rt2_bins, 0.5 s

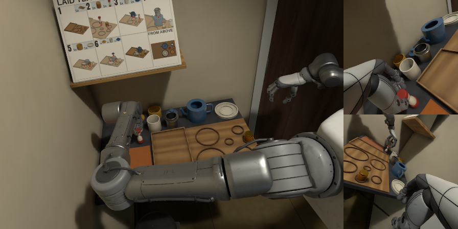R 566 -141 1007, 9 15 -99, 52 84 17, 40, tips 14 23 134, 25 79 135, 6 79 135, -11 79 131. L 656 514 973, 0 0 -100, -89 45 0, 20, tips 15 -31 134, 25 -66 135, 6 -69 135, -11 -45 63. Base. Camera -147 487 1744, 73 -13 -67, -27 -96 -11

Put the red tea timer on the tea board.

0 128 128 128 128 128 128 157 128 128 128 128 128 128 128 128 128 128 128 128 104 66 160 128 129 85 242 128 126 128 128 128 128 128 130 127 128 128 127 128 128 128
